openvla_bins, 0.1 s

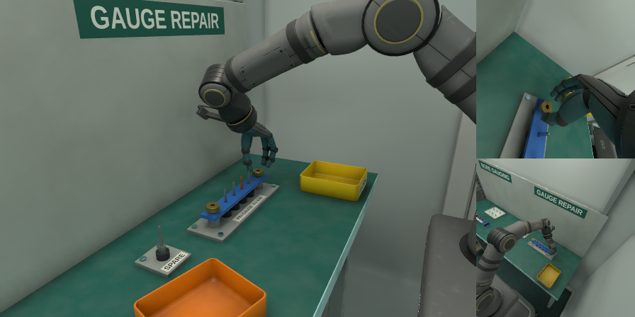R 45 13 758, 3 94 35, 78 -24 58, 34, tips 13 16 104, 20 63 105, 5 63 105. Base. Camera 1142, -3 -94 -35

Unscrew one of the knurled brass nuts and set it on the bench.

128 130 129 128 128 128 110 128 128 128 128 128 128 128 128 128 128 128 128
